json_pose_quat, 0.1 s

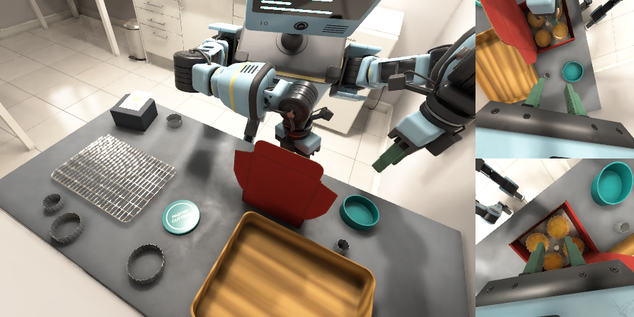R 507 87 123, -7 21 -98, 61 78 12, 40. L 602 239 284, -4 -14 -99, -68 73 -7, 40. Base. Camera 981 3 628, -65 -12 -75, -24 97 6
{"right": {"position": [0.507, 0.087, 0.123], "rotation": [0.068, -0.320, -0.941, -0.087], "gripper": 0.040}, "left": {"position": [0.602, 0.239, 0.284], "rotation": [0.043, 0.365, -0.928, 0.056], "gripper": 0.040}, "base": [0.000, 0.000, 0.000]}

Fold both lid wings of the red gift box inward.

{"right": {"position": [0.508, 0.066, 0.137], "rotation": [0.043, -0.196, -0.975, -0.099]}, "left": {"position": [0.624, 0.220, 0.268], "rotation": [0.067, 0.476, -0.874, 0.068]}}
